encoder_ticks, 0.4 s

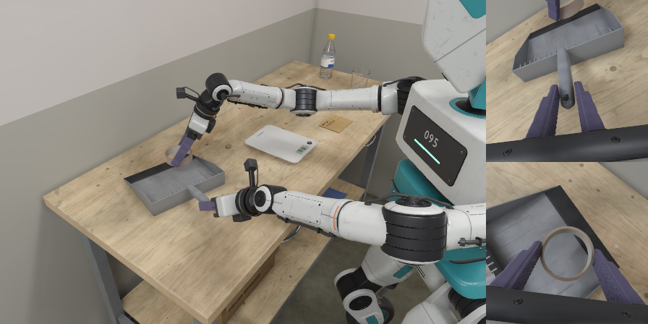R joints 73 30 -47 61 -137 85 -151, 718 -331 83, 49 -11 -87, -21 -98 0, 83. L joints 99 9 -120 74 -101 12 -166, 644 -122 48, 50 -65 -57, -86 -45 -25, 26. Torso joints 303. Camera 667 609 703, -13 -81 -58, -99 15 1
2881,2387,1513,2739,494,3013,335,83,3171,2151,687,2895,899,2189,159,26,303

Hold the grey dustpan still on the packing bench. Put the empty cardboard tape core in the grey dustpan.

2861,2328,1479,2662,480,2932,331,82,3172,2151,686,2895,894,2189,160,0,303
